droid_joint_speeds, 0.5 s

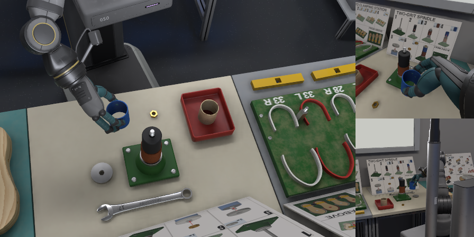R joints 27 30 -7 88 62 49 -44, 572 -147 139, 12 56 -82, 97 -22 -1, 39, tips 13 9 104, 18 61 105, 4 61 105. Torso joints 522. Camera 941 -248 824, -39 27 -88, 43 90 9

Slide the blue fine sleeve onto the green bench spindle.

[-0.22, 0.11, -0.09, -0.65, -0.32, 0.18, 0.71, 0.70, 0.000, 0.000, 0.000, 0.000, 0.000, 0.000, 0.000, 0.000, 0.000, 0.000]
